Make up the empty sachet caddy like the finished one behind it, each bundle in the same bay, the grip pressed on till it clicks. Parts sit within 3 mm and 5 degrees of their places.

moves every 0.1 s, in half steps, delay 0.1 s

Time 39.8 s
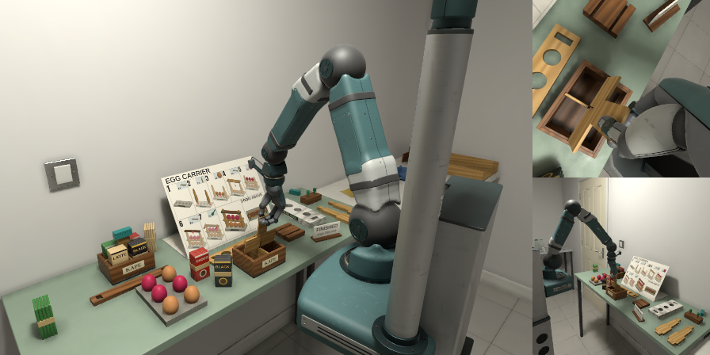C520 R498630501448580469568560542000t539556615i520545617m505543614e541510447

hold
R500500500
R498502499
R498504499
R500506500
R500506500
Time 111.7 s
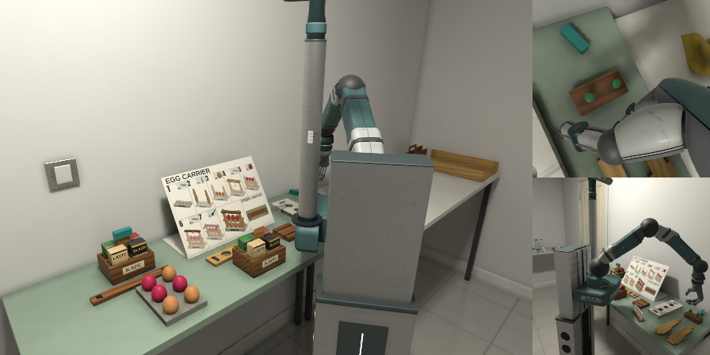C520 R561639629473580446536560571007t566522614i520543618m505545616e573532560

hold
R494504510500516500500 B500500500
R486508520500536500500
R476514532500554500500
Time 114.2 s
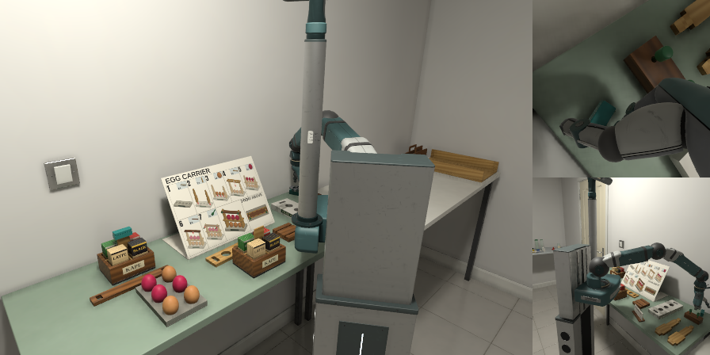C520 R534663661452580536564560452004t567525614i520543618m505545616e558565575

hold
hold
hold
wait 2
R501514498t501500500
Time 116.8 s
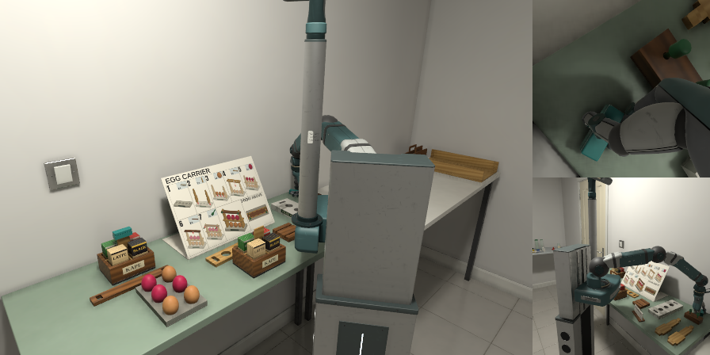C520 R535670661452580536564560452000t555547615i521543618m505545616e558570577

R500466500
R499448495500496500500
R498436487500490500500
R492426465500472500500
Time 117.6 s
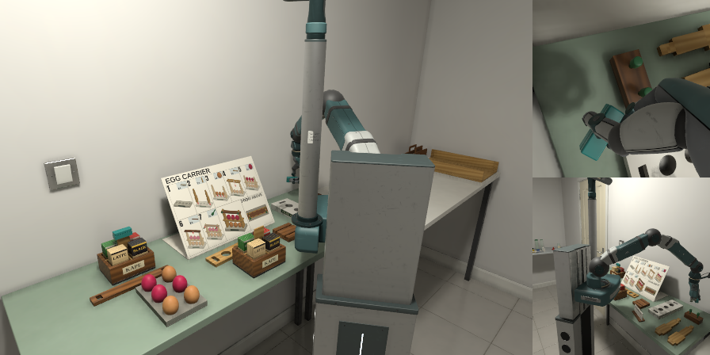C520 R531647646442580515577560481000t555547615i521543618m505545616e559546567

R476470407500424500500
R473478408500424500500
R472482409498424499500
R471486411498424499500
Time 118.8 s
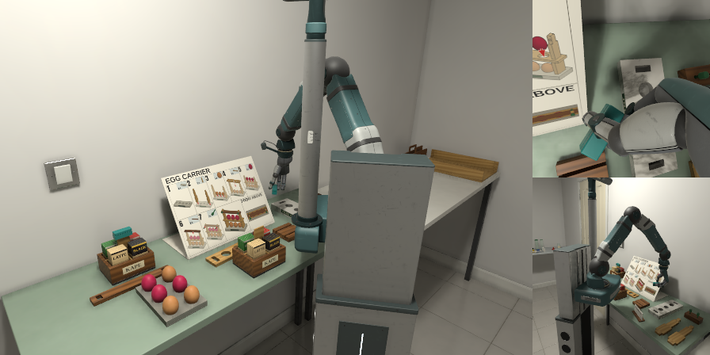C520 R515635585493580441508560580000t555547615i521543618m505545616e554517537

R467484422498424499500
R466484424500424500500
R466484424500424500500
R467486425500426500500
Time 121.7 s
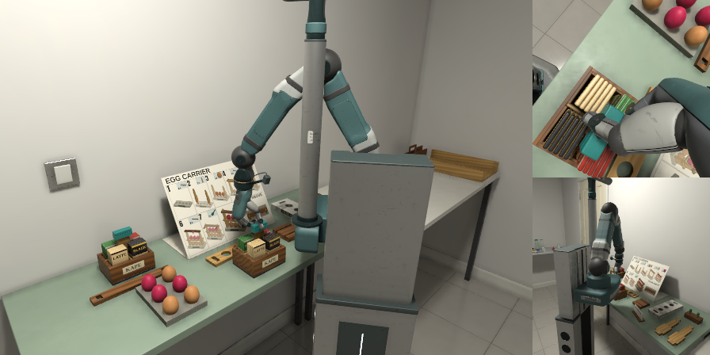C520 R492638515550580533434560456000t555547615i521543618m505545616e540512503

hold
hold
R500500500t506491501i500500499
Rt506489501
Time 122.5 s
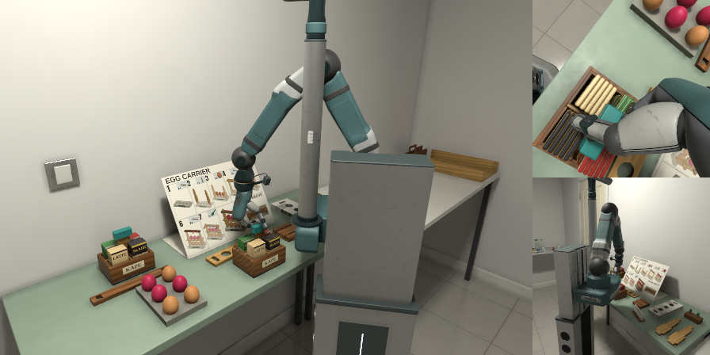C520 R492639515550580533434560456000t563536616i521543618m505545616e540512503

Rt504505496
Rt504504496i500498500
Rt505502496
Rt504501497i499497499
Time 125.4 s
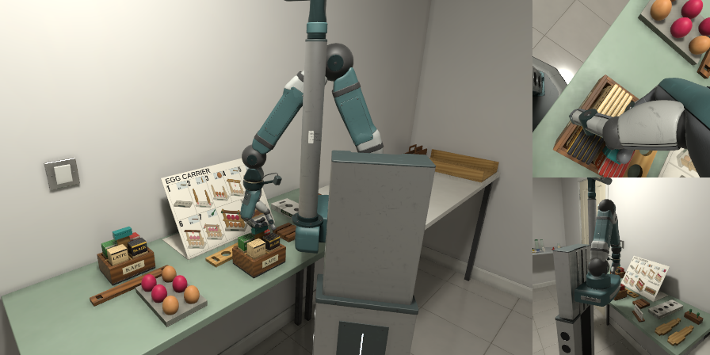C520 R499636511547581534432558456000t566539614i521542617m505536612e547509500

R511526504i499503502m502523513
Ri498505504m499523513
Ri498508505m498523512
R511524504i500510506m496522512
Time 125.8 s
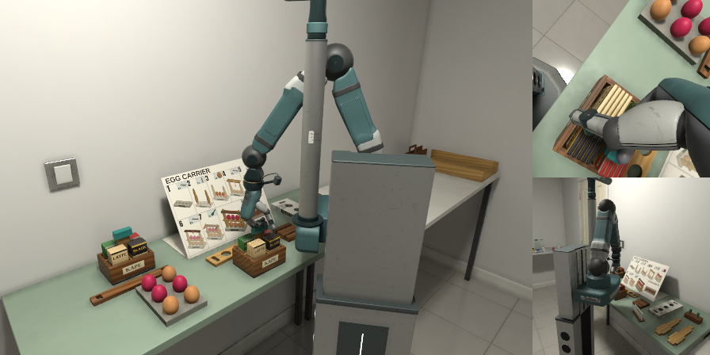C520 R499636511547581534432558456000t566539614i519541617m505535612e547509500

R511506504i503512505m495522512
R509486505i503512504
R505470507i504504500m497522511
R497458512i500494497m501522508
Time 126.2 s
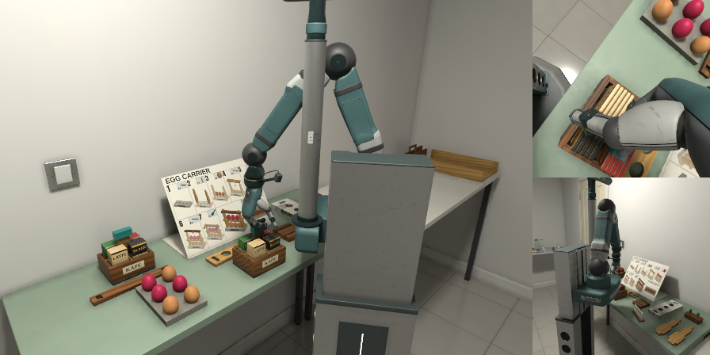C520 R500634511549581534433559455000t566539614i522553622m503548619e549508500

R487450527i498491496m504508501
R477446547m503491495
R470442566m500484493
R466440573m499486494
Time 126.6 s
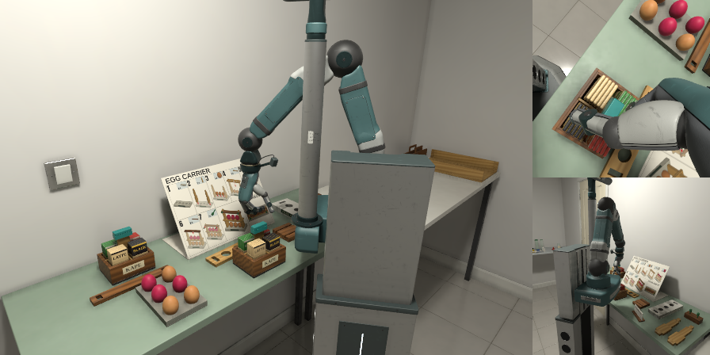C520 R497623518550580534434560456000t566539614i520544618m506556621e553506501

R471448562i500499500
R480464542
R490482522m500498499
R496494507
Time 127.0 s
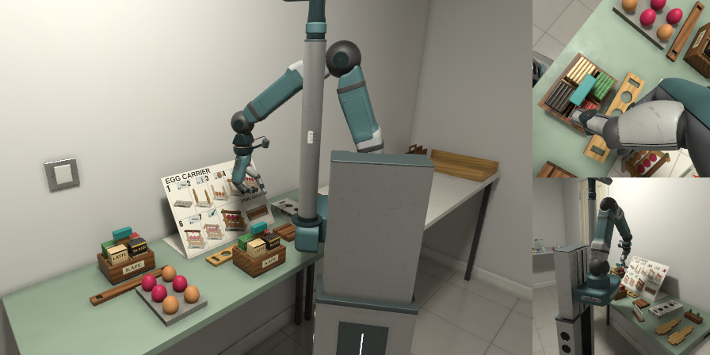C520 R491613530550580534434560455000t566539614i520543618m505545616e553507504

hold
hold
hold
hold
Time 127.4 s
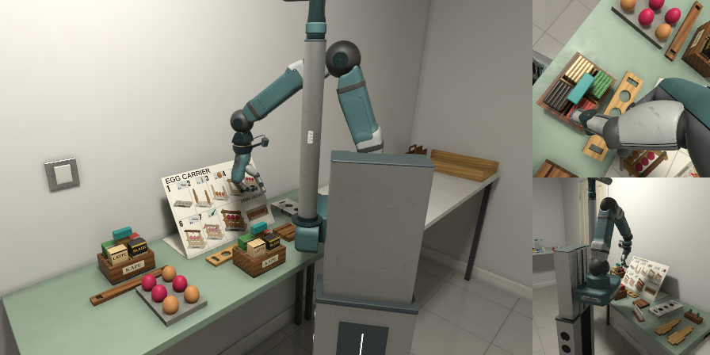C520 R491613530550580534434560455000t566539614i520543618m505544616e553507504

hold
hold
hold
hold
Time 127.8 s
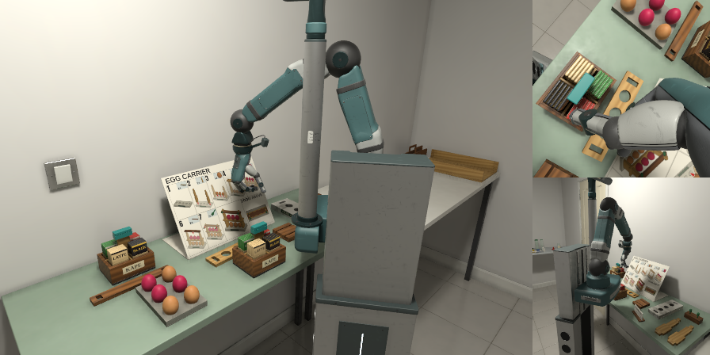C520 R491613530550580534434560455000t566539614i520543618m505544616e553507504

done
